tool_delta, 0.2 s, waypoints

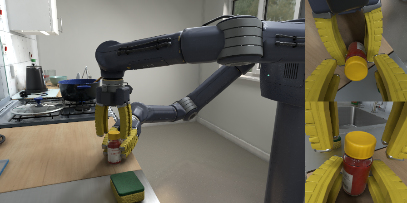R -122 314 661, -24 26 -94, -97 1 25, 39. L -121 258 664, -1 100 0, 96 1 -29, 59. Camera 1255, 0 22 98, 100 -1 0

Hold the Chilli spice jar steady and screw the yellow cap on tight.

R500500500500500500489 L500500495499501502499
